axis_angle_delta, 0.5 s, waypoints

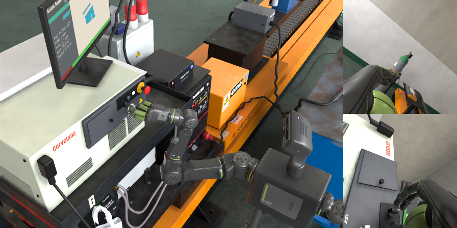R 285 -613 1502, 2 -100 1, 90 2 44, 29, tips 15 25 125, 24 68 125, 6 69 125, -10 40 65, -22 40 58. L 435 326 1391, 47 -87 -15, -88 -45 -15, 96, tips 15 12 123, 21 -106 124, 4 -106 125, -13 -107 122, -28 -104 102. Camera 1120 113 2415, -63 -42 -65, -56 83 1

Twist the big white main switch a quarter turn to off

right position: -2.3 -0.3 -3.1; rotation: 0.02 -1.00 0.00 32.8; gripper: 2.8; thumb: -0.1 0.0 0.0; index: 0.0 0.0 0.0; middle: 0.0 0.0 0.0; ring: 0.0 0.0 0.0; little: 0.1 -0.1 0.1
left position: 0.0 0.0 0.0
